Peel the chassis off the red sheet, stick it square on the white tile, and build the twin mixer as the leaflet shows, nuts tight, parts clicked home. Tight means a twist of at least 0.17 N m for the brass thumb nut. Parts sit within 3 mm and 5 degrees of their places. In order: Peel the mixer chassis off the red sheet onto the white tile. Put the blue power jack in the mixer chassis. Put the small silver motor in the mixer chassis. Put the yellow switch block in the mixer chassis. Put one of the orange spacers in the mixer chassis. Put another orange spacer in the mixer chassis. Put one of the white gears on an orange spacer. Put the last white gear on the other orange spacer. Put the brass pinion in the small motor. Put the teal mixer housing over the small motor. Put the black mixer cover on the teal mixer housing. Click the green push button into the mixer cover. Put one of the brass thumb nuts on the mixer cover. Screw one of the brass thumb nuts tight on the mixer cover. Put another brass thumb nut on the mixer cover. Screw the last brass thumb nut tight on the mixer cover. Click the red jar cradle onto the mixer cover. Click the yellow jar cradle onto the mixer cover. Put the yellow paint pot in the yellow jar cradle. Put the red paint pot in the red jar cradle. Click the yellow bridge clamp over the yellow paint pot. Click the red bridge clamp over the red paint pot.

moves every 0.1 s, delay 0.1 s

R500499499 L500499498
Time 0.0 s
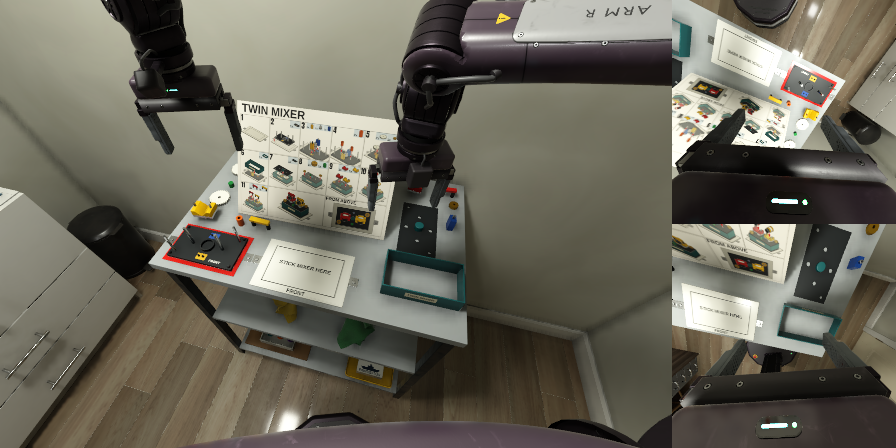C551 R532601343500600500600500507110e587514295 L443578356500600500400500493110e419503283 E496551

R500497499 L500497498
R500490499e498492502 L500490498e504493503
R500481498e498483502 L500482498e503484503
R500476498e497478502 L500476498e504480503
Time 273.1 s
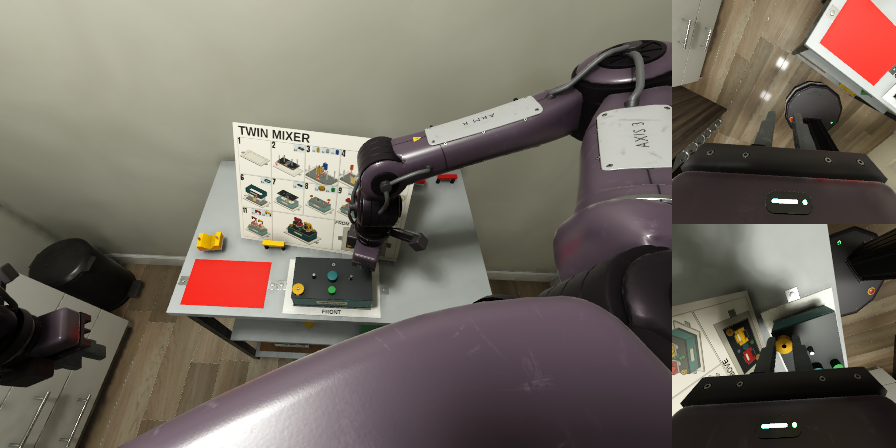C557 R518651321501600500470500405022e583549325 L402625268500600500592500540024e372541203 E476557

hold
R501502499
R501505499
R501506499
R501504500
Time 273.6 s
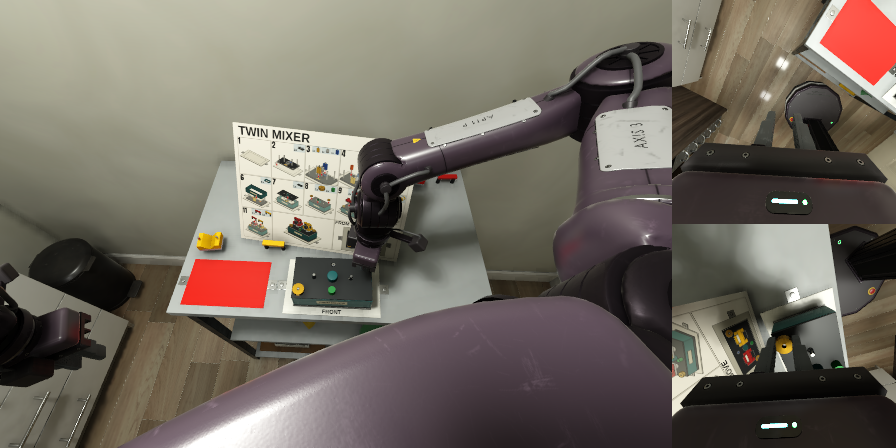C557 R518652321500600500470500405022e583550325 L402625268500600500592500540024e372541204 E476557

hold
hold
hold
R501503500500500500510
R501503500500500500508
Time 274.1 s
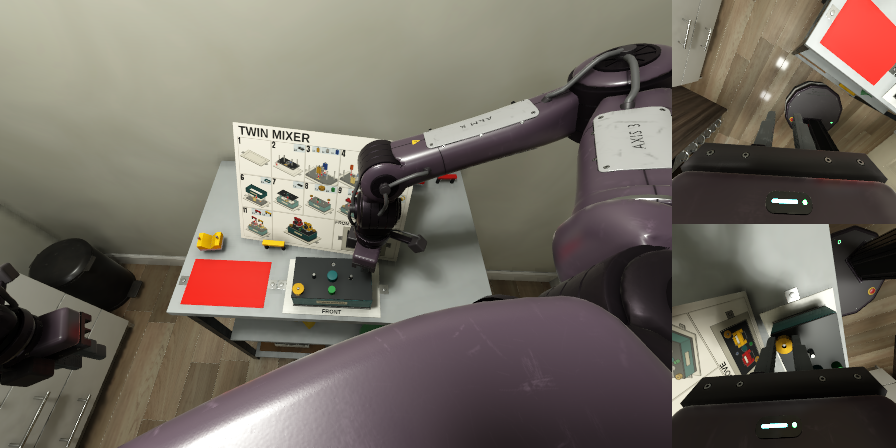C557 R518653321500600500470500405022e583550326 L402625268500600500592500540024e372541204 E476557

hold
hold
hold
hold
R501498498500498501500
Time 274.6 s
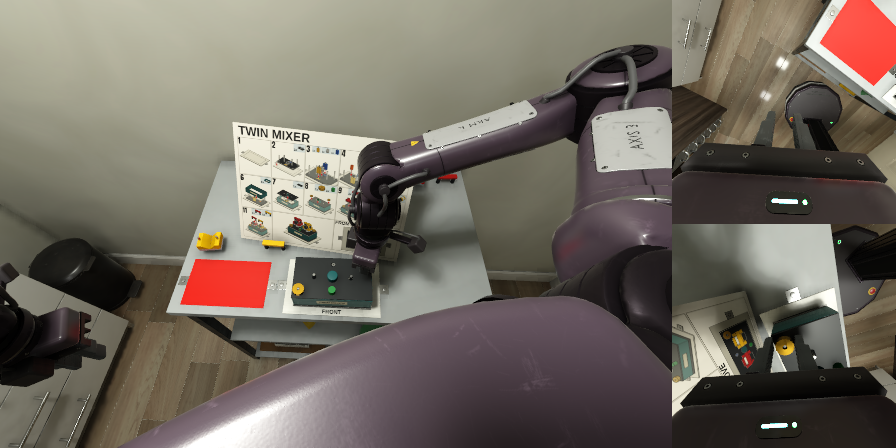C557 R518654321501600500470500405030e583550325 L402625268500600500592500540024e372541203 E476557

R501498499500487501500
R500499499500475500500
R500499500500470500500
R500499500500469500500
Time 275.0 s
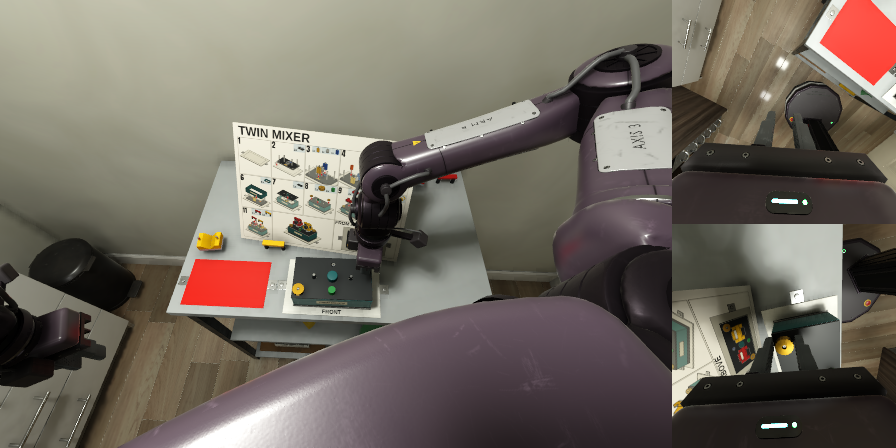C557 R518653321500600500489500401030e583550326 L402625268500600500592500540024e372541204 E476557

R500499499500469500500
R500499499500469500500e495494502
R501499499500469500500
R501499499500470500500
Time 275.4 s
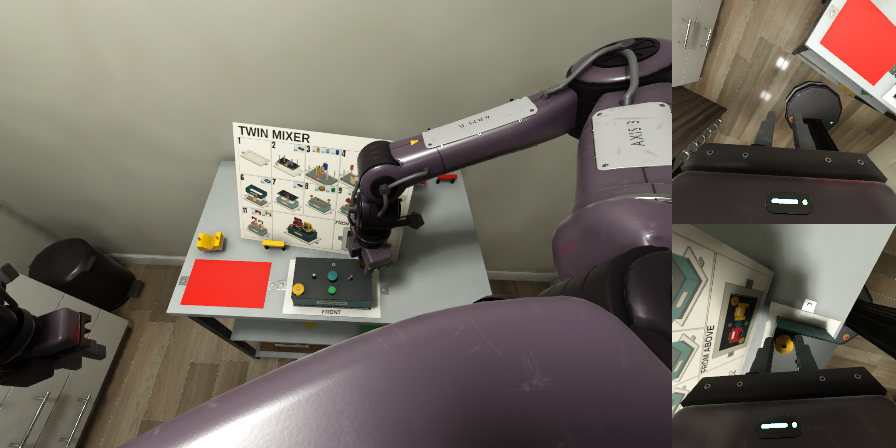C557 R517653321500600500536500407030e582548326 L402626268500600500592500540024e372541203 E476557

R500499499500470500500
R500499500500469500500
R501499500500469500500
R501498500500471501500e497494501
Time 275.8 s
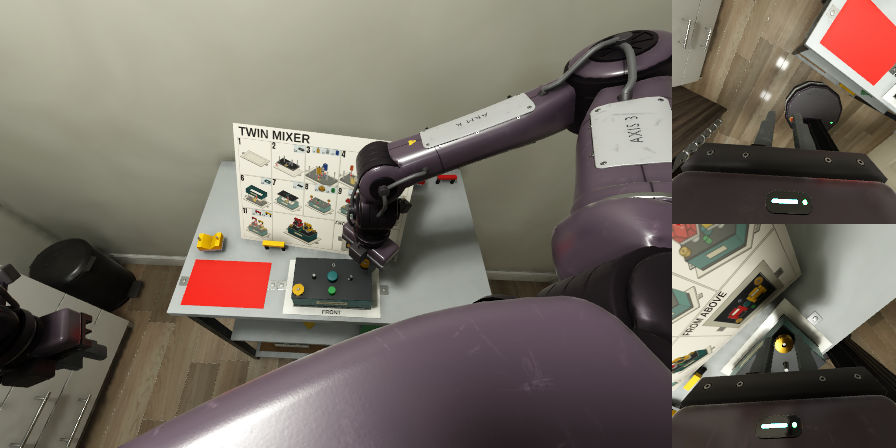C557 R517653321500600500574500433030e581547326 L402626268500600500592500540024e372541204 E476557

R500499499500482501500
hold
hold
R501499500500501500495
